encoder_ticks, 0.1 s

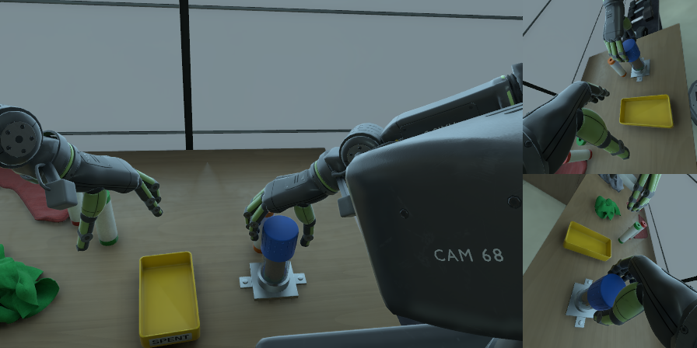R joints 125 14 -134 104 -44 18 159, 432 41 133, 0 0 -100, 27 96 0, 72, tips 15 4 125, 21 90 126, 4 91 126, -13 91 122, -28 93 108. L joints 87 81 -72 115 109 -69 -22, 403 295 206, 1 0 -100, -57 82 0, 96, tips 15 12 123, 21 -106 124, 4 -106 125, -13 -107 122, -28 -104 102. Torso joints 370. Base. Camera -54 178 671, 77 -15 -63, -13 -99 8
3466,2206,527,3234,1553,2249,3857,72,15,4,125,21,90,126,4,91,126,-13,91,122,-28,93,108,3039,2973,1226,3354,3290,1264,1797,96,15,12,123,21,-106,124,4,-106,125,-13,-107,122,-28,-104,102,370,0,0,2048

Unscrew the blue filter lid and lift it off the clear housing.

3464,2208,528,3235,1551,2249,3855,72,15,3,125,21,90,126,4,91,126,-13,91,122,-28,93,108,3040,2972,1226,3354,3288,1264,1799,96,15,12,123,21,-106,124,4,-106,125,-13,-107,122,-28,-104,102,370,0,0,2048
